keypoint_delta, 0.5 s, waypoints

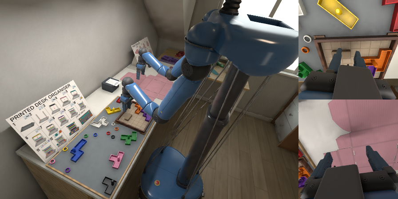R 9 729 1283, 0 100 0, 40 0 92, 94. L -70 784 881, 1 100 1, 58 -1 81, 36. Base. Camera 869, 8 61 79, 99 -12 0

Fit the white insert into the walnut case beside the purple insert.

R500500500 L337503396497500499500499497 B500500500
